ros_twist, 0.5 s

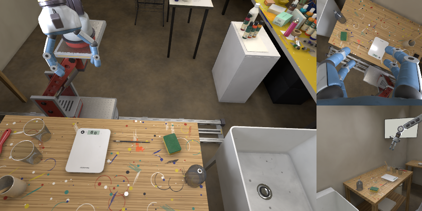R 348 -486 482, 17 -36 -92, -90 -45 1, 82, tips 18 -53 147, 18 45 146, -18 45 146, -18 -45 146. Camera 571 -865 832, 3 58 -82, 100 2 5

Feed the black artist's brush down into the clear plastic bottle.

twist: {linear: {x: 0.085, y: -0.015, z: -0.161}, angular: {x: 0.24, y: -0.15, z: 0.72}}
gripper: {position: 0.047}
thumb: {thumb_x: 0.000, thumb_y: 0.028, thumb_z: -0.023}
index: {index_x: 0.000, index_y: -0.034, index_z: -0.025}
middle: {middle_x: 0.000, middle_y: -0.034, middle_z: -0.025}
ring: {ring_x: 0.000, ring_y: 0.034, ring_z: -0.025}
